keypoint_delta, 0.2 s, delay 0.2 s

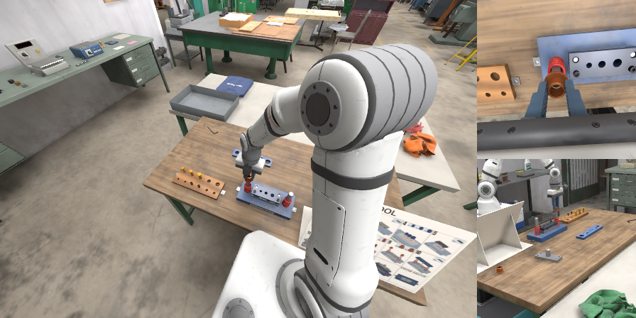R 46 609 381, 0 100 -2, 92 0 -38, 24. Base. Camera 766, 0 78 62, 100 0 0

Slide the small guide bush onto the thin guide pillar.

R499511499523500492479500510 B500500500
